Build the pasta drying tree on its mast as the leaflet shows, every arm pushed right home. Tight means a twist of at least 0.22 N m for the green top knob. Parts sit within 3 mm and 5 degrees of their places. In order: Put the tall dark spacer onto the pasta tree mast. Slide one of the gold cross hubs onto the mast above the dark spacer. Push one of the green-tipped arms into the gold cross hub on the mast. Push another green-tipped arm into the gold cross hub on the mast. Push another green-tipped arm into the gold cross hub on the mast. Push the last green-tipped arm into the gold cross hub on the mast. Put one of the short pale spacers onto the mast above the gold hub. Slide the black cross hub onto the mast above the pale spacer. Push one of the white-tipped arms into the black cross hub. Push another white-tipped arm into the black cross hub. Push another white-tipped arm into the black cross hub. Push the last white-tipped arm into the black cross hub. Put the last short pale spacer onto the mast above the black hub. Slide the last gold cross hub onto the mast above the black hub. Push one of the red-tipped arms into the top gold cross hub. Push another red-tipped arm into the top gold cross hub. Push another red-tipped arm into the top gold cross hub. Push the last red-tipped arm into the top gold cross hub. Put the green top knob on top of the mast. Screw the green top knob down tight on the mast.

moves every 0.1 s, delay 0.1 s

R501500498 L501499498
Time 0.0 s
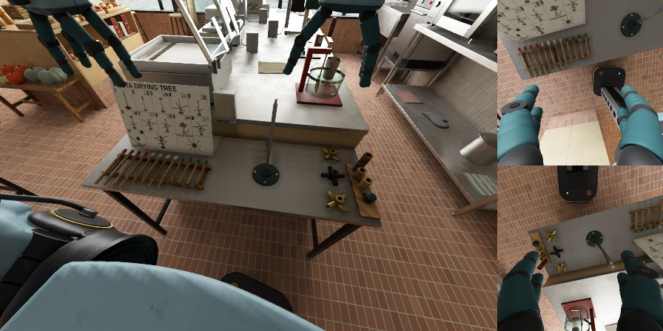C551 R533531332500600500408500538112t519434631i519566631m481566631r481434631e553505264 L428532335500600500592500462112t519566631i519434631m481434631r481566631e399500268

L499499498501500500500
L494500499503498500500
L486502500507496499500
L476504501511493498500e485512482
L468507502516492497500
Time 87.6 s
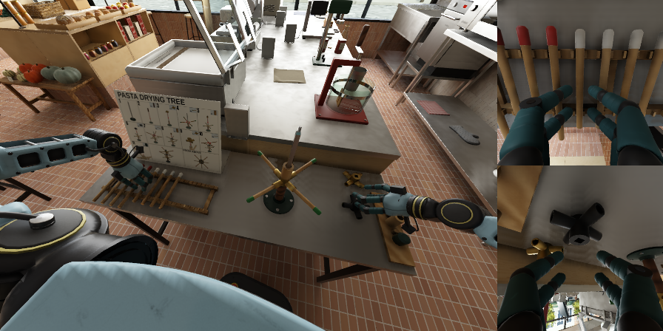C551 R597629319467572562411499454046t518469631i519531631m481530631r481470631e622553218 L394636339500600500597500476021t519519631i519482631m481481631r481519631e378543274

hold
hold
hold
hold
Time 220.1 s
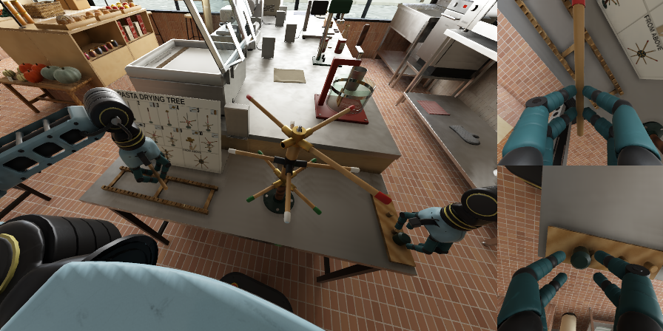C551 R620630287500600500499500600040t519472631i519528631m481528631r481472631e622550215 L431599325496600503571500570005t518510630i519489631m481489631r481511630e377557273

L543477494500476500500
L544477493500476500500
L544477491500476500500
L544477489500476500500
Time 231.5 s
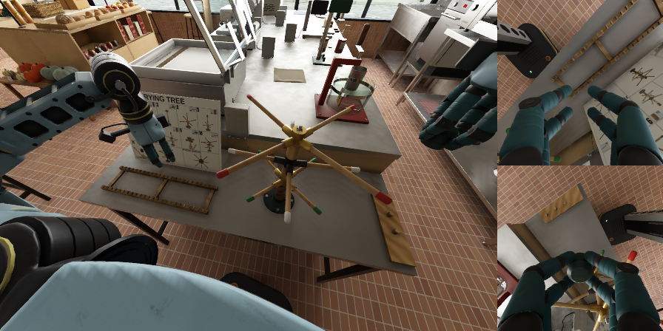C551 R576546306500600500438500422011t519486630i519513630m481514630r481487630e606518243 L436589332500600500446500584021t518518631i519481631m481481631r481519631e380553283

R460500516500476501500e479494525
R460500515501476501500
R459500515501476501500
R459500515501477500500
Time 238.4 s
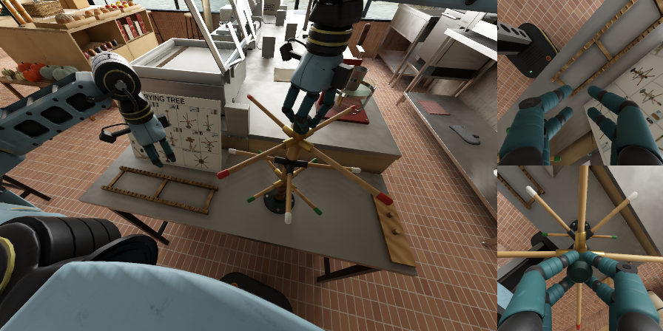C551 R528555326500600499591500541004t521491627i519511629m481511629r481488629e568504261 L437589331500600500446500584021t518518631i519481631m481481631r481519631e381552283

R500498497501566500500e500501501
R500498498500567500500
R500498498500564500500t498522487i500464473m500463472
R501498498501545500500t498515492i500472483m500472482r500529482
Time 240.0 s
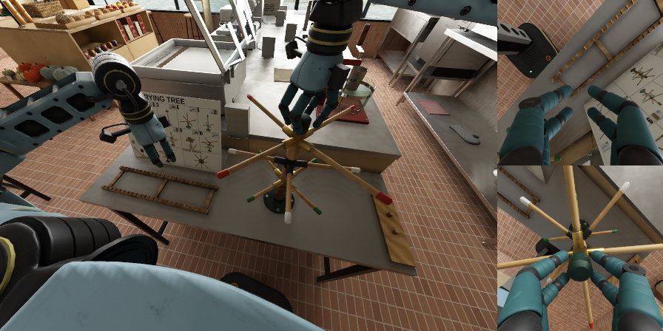C551 R528555327500600500578500562031t519476631i519523631m481524631r481476631e572510265 L437589332500600500446500584021t518518631i519481631m481481631r481519631e381552283

R501499499500434500500
R501499499500433500500e502510506
R501499499500433500500
R501500498500433500500
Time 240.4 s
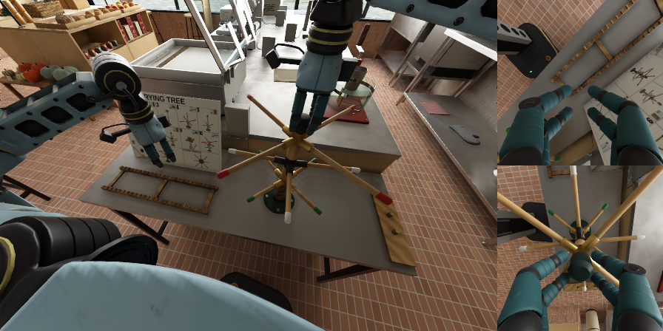C551 R527555327500600500509500600031t519476631i519523631m481524631r481476631e574513267 L437589332500600500446500584021t518518631i519481631m481481631r481519631e381552283

R501500498500433500500e502510506
R501500498500433500500
R500500498500433500500
R500499498500434500500e500508506
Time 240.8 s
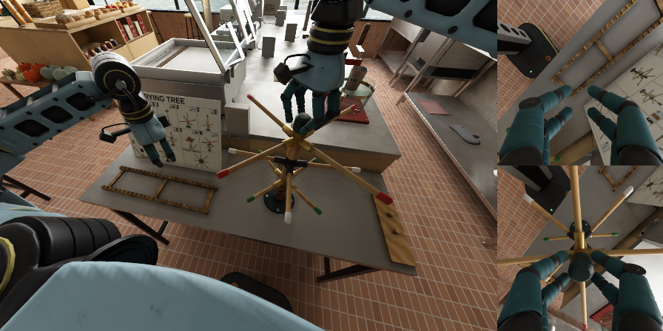C551 R528555327500600500433500575031t519476631i519523631m481524631r481476631e575517268 L437589332500600500446500584021t518518631i519481631m481481631r481519631e381552283

R500500499500434500500
R501500499500433500500
R501500498500433500500e499508505
R501499498500433499500
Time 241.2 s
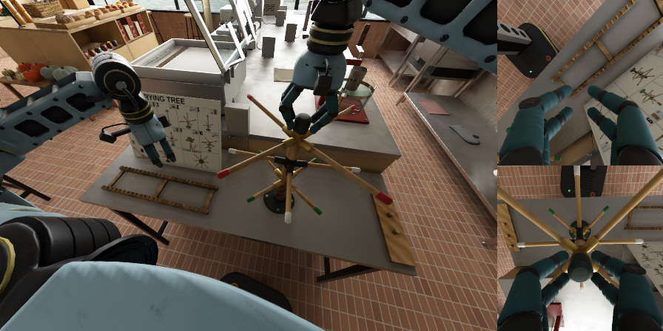C551 R528555327500600500400500503031t519476631i519523631m481524631r481476631e576520270 L437589332500600500446500584021t518518631i519481631m481481631r481519631e381552283

R500499498500433499500
R500500498500433500500e499507504
R501500499500433500500
R501500499500434500500e499501501
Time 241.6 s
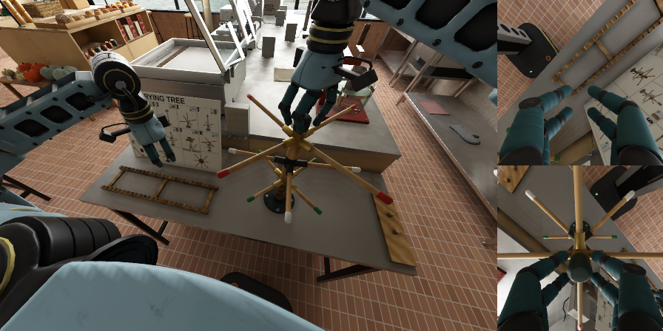C551 R527555326500600500430500429031t519476631i519523631m481524631r481476631e576522271 L437589332500600500446500584021t518518631i519481631m481481631r481519631e381552283

R501499498500435500500e499498500
R500499498500440500500
R501499498500448500500t500506500i500495500m500494500r500506500
R501501499501460500500
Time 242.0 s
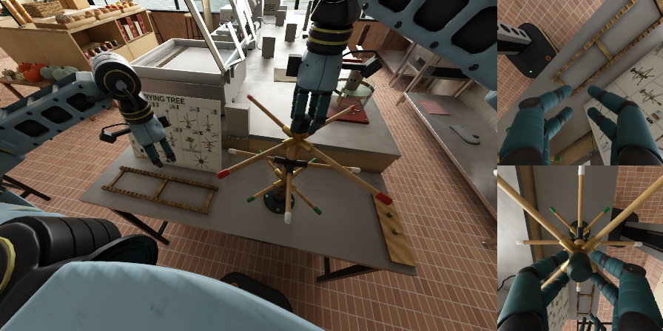C551 R528555326500600500499500400031t519477631i519523631m481523631r481477631e576523272 L437589332500600500446500584021t518518631i519481631m481481631r481519631e381552283

R501502499500472500500t500506500i500495500m500494500r500506500e499502501
R501501499500484500500t500506500i500495500m500494500r500506500
Rt500506500i500495500m500494500r500506500
Rt500501500i500495500m500499500r500501500
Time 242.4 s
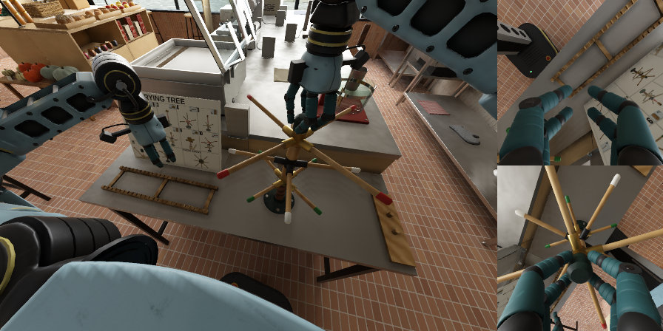C551 R528555327500600499531499405017t519484632i519517631m481517632r481483632e576523272 L437589332500600500446500584021t518518631i519481631m481481631r481519631e381552283

Ri500495500
Rt500508497i500491497m500488496r500511496
Rt500521491i500475487m500470485r500530485
Rt500526487i500468480m500464478r500537478
R501499498t499522488m500465478
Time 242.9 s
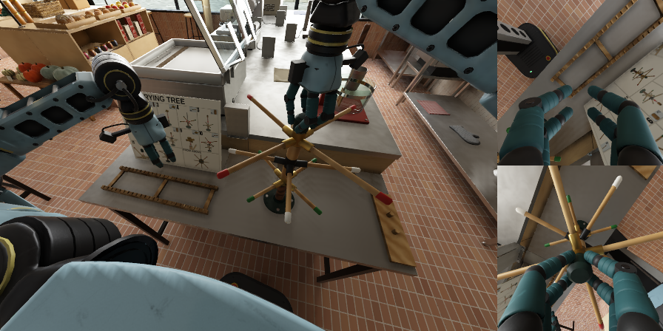C551 R528555327500600499532499405007t520489630i519512630m481514631r481486631e576523272 L437589332500600500446500584021t518518631i519481631m481481631r481519631e381552283

R502499497i500469480m500465478
Rt498520489m500465478r500534478
Rt498522487i500467477m500463475r500537475
Rt498524484i500464473m500460470r500540470
Rt498527482i500461469m500457466r500543466
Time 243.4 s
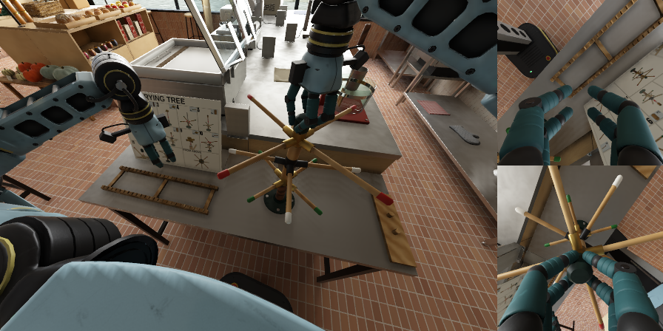C551 R528556326500600499532499405003t520491629i519511630m481512631r481487631e577523271 L437589331500600500446500584021t518518631i519481631m481481631r481519631e381552283

hold
R502499497501512500500
R502499497501534500500
R502499498500553499500e497494498
R502499498500564499500
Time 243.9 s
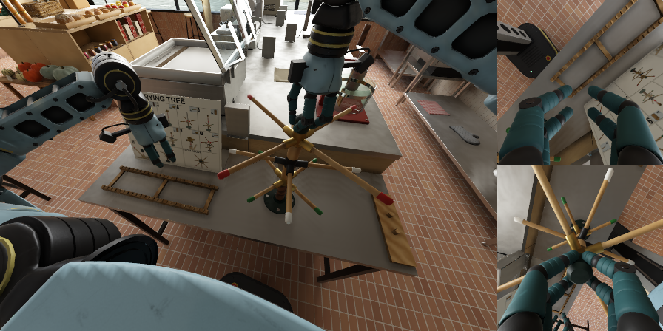C551 R528556326499600500500500400003t520491629i519510629m481512631r481487631e577523271 L437589331500600500446500584021t518518631i519481631m481481631r481519631e381552283

R502499498500567499500
R502498498500568500500e498491496
R502498498500567500500
R503498498500568499500
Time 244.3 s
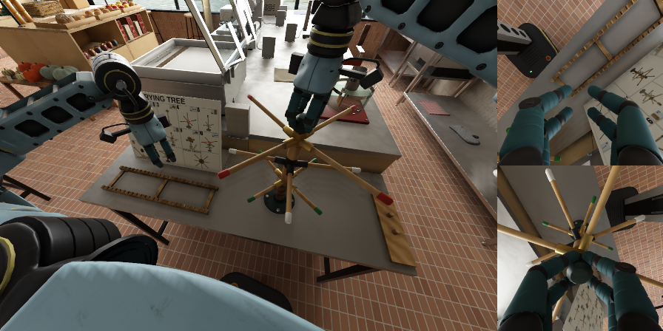C551 R528556326499600500428499431003t520492629i519511630m481512631r481487631e577520270 L437589331500600500446500584021t518518631i519481631m481481631r481519631e381552283

R503498498500568499500e496490495
R503498498500568499500
R503498498500567500500
R503498497500567500500e496490495
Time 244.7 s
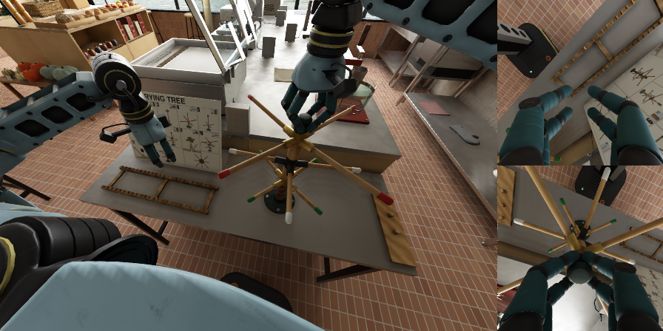C551 R528556326500600500400500505003t520492629i519511630m481512631r481488631e576517268 L437589331500600500446500584021t518518631i519481631m481481631r481519631e381552283

R503498497500568500500
R503498497499568500500e493488495
R503498497499568500500
R503498497500568500500
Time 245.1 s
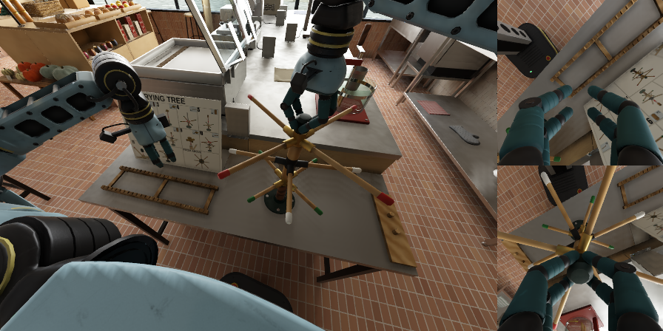C551 R528556326500600500435500576003t520492629i519511630m481512631r481488631e575513266 L437589331500600500446500584021t518518631i519481631m481481631r481519631e381552283

R503498497500568500500e492489495
R503498497500568500500
R503498497500568500500
R503498497500568500500e491489494
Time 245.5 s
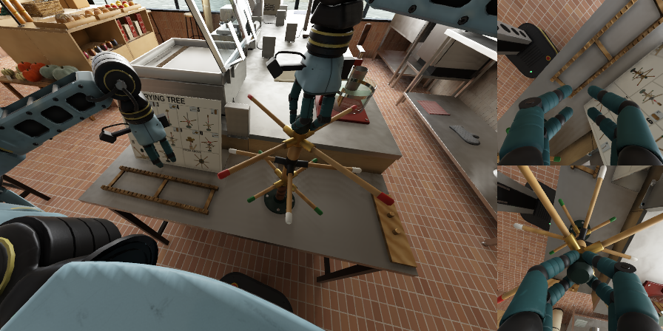C551 R528556326500600500511500599003t520492629i519511630m481512631r481488631e573510264 L437589331500600500446500584021t518518631i519481631m481481631r481519631e381552283

R503498497500567500500
R503498497500567500500e489488493
R503498497500568500500
R503498497501568500500
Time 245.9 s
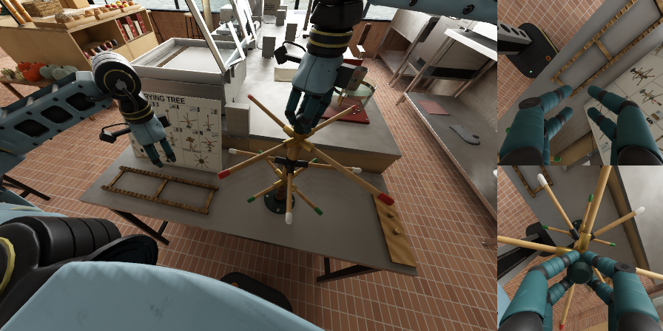C551 R528556326500600500580500560003t520492629i519511630m481512631r481488631e570506262 L437589331500600500446500584021t518518631i519481631m481481631r481519631e381552283

R503498497501568500500
R502498497501568500500e498498499
R502498497500568500500
R502498497500567500500
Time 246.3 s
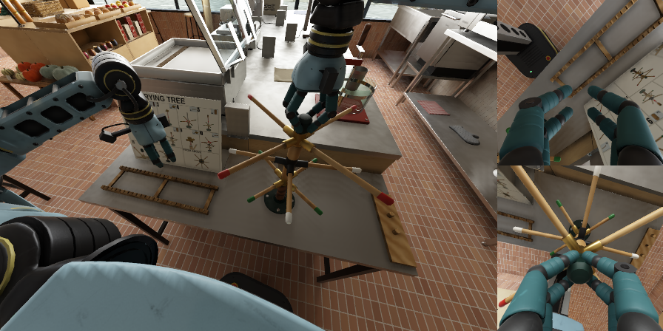C551 R528556326500600500598500482003t520491629i519510629m481512631r481487631e569504261 L437589331500600500446500584021t518518631i519481631m481481631r481519631e381552283

R502498497500555500500t499523485i500465474m500461471r500539471
R502498497501535500500t499509494i500481489m500478487r500522487
Rt499492501i500503500m500501499r500499499
Rt498486502i500512501m500511500r500490500
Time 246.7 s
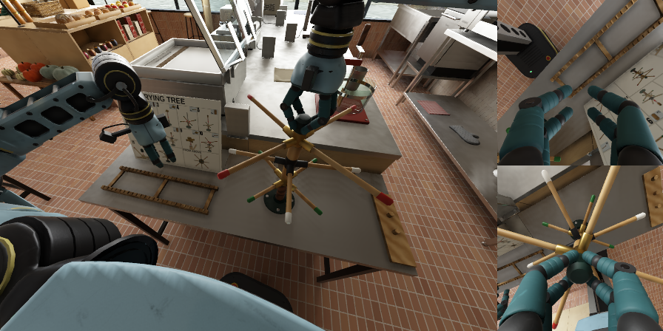C551 R528556326500600500578500437006t520489629i519511629m481513630r481485631e567503260 L437589331500600500446500584021t518518631i519481631m481481631r481519631e381552283

R501498498500489499500t499486502i500515501m500512500r500490500
R501498498500466499500t498487502i500515502m500512501r500491500e502506504
R500500499500446500500t499494501i500506501m500505501
R501500499500435501500t499500500i500500501m500501500r500499500e509511507
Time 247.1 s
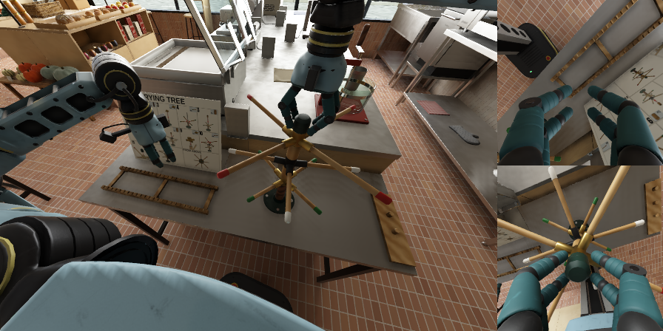C551 R528555326500600500594500465036t518474631i519525631m481525631r481475631e568504261 L437589332500600500446500584021t518518631i519481631m481481631r481519631e381552283

R501500499500433501500t500503500i500498500m500498500r500502500
R501499498500433500500
R500499498500433500500m500499500e507512508
R500499498500433500500
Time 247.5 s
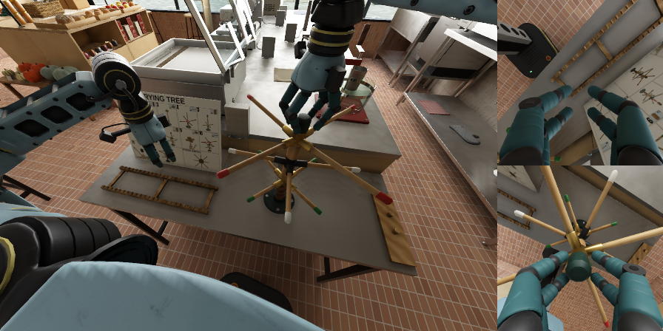C551 R528555326500600500589500545031t518477631i519524631m481523631r481477631e572508264 L437589332500600500446500584021t518518631i519481631m481481631r481519631e381552283

R501500498500433500500e505510506
R501500499500434500500
R501500499500434500500
R501499498500433501500e504510506
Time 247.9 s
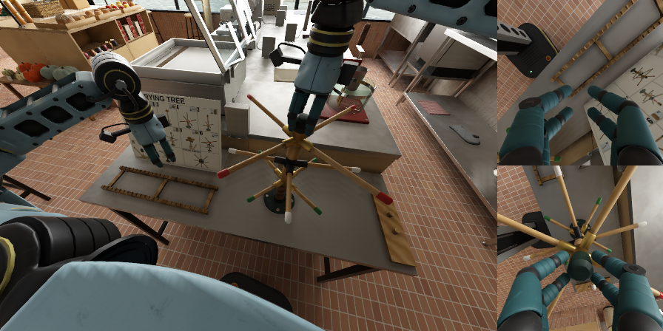C551 R528555326501600500529500596031t518477631i519524631m481523631r481477631e574512266 L437589332500600500446500584021t518518631i519481631m481481631r481519631e381552283

R501500498500433501500
R500500498500433500500
R500500499500433500500e501510507
R500500499500433500500
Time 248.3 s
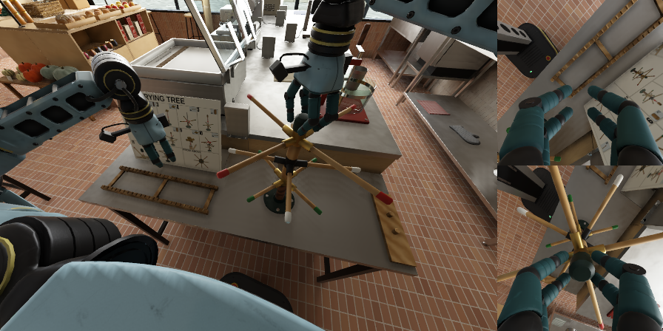C551 R528555326500600500450500587031t518477631i519524631m481523631r481477631e575516268 L437589332500600500446500584021t518518631i519481631m481481631r481519631e381552283

R501499499500434500500
R501500498500434500500e500509505
R501500498500433500500
R501500498500433500500
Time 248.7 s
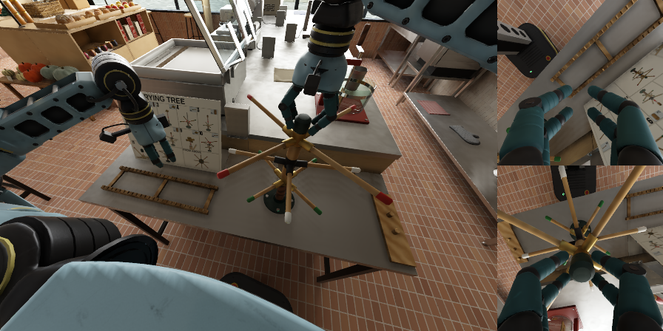C551 R528555326500600500403500523031t518477631i519524631m481523631r481477631e576519269 L437589332500600500446500584021t518518631i519481631m481481631r481519631e381552283

R500499498500433500500e499507505
R500499498500433500500
R500499498500433499500
R501500498501433500500e499507505
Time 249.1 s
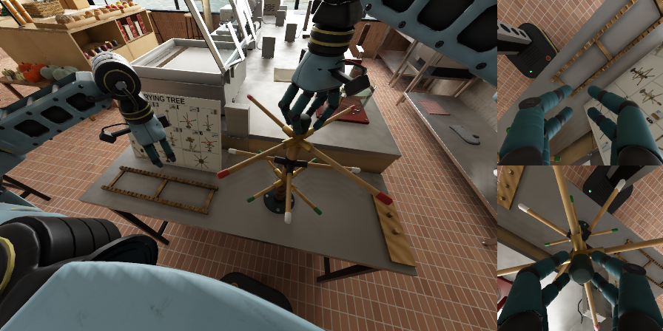C551 R528555326500600500417500445031t518477631i519524631m481523631r481477631e576522271 L437589332500600500446500584021t518518631i519481631m481481631r481519631e381552283

R501500499501434500500
R501500498500434500500e499498499
R501500498500437500500
R500499498500443500500e498498500
